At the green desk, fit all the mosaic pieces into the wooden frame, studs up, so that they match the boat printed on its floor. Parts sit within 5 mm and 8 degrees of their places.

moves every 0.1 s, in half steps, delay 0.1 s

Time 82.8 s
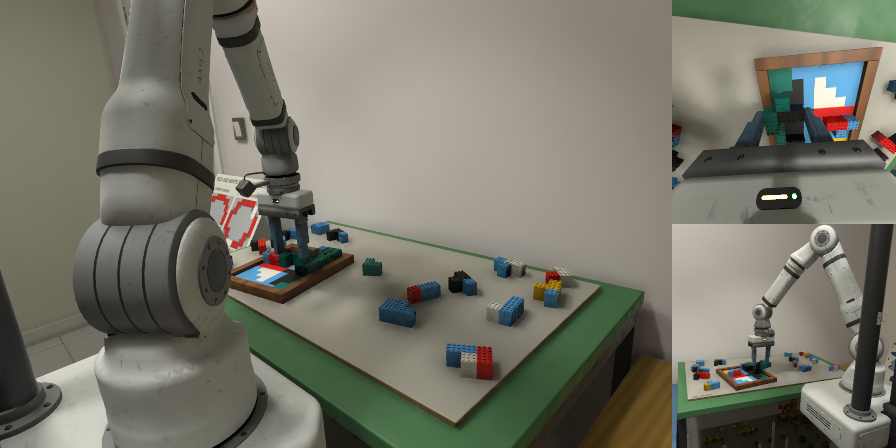C516 R470574452500600501420500561057e461447389

hold
R500500500
hold
hold
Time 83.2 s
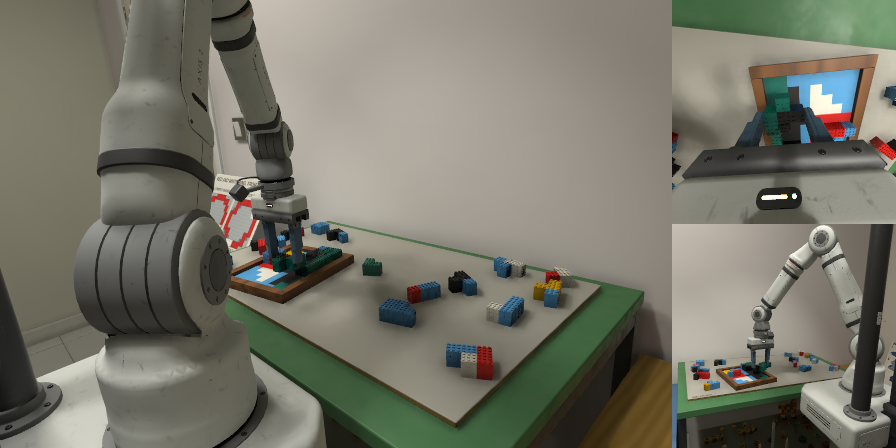C516 R468575452500600500421500561057e460447390

hold
R500502500
R500506500502500499500
R499510498
R500510497
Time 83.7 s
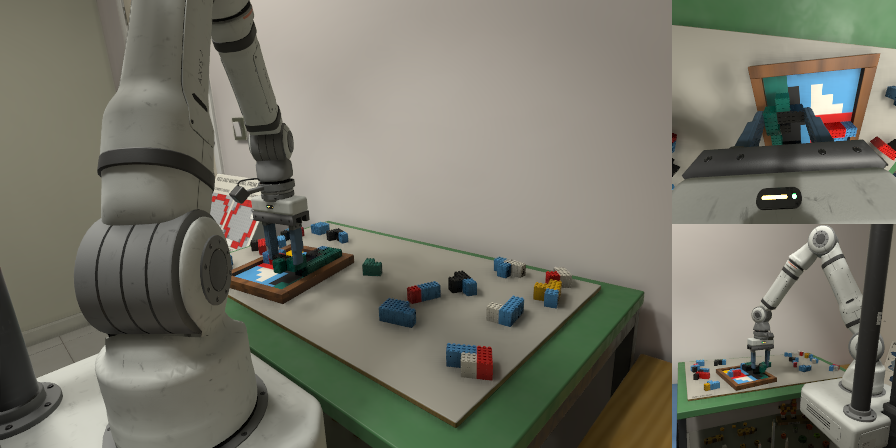C516 R468576452500600501421500561057e460447390

R502510499
R500512500
R500512500
R500512500
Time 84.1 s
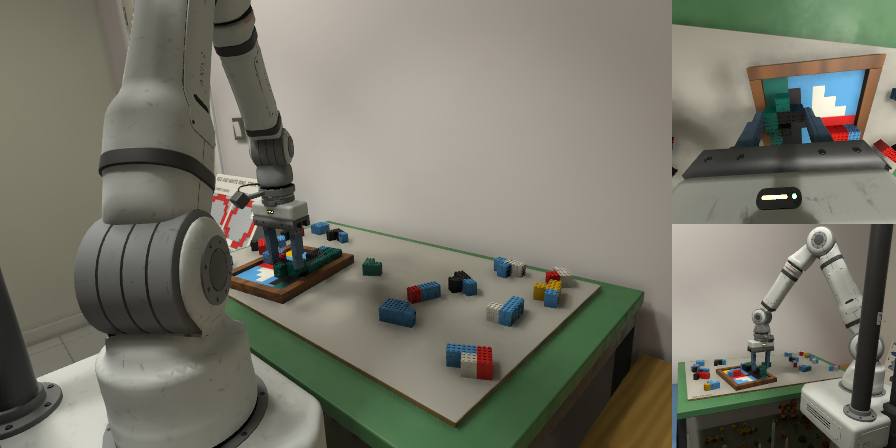C516 R468578452500600501421500561057e460448392

R500510500
R500512500
R500512500
R502512499
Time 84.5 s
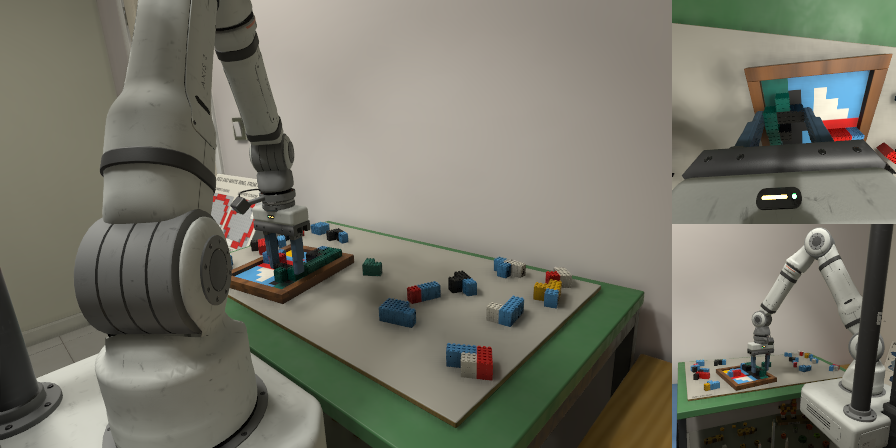C516 R468581452500600501421500561057e461449394

R502508499500500500510
R500504500500500500505
hold
hold
